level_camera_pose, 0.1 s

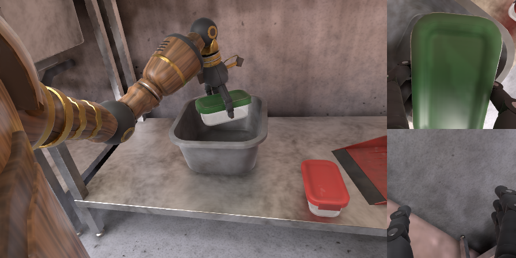R 431 473 59, 0 100 0, -53 0 85, 126, tips 0 -75 145, 23 74 147, 0 74 147, -23 74 147. L 50 355 722, 17 98 4, 25 0 -97, 85, tips 0 57 145, 23 -48 147, 0 -46 146, -23 -46 147. Camera 572, -7 51 86, 99 13 0
R608618265500600500447500585126t500500500i500500500m500500500r500500500 L513589431517598504525500403085t500500500i500500500m500500500r500500500

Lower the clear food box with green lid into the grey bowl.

L513589431517598504525500403071t500491501i500506500m500504500r500505500
